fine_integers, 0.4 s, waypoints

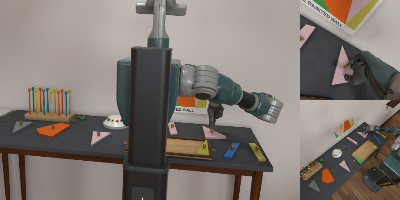R 602 -236 75, 0 1 -100, 99 -17 0, 26, tips 15 26 125, 21 67 126, 4 66 125, -9 33 67, -20 34 61. Base. Camera -1041 -143 569, 96 14 -23, 15 -99 4
60161,-23568,7530,-24024,-20191,-138,2572,1481,2595,12484,2085,6740,12568,405,6593,12523,-929,3278,6686,-1997,3412,6058,0,0,0

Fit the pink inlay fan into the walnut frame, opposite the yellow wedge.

63414,-24011,6492,-27028,-16336,-112,2528,1470,2612,12482,2087,6734,12570,390,6600,12500,-948,3208,6754,-1936,3422,6040,-3,6,-1
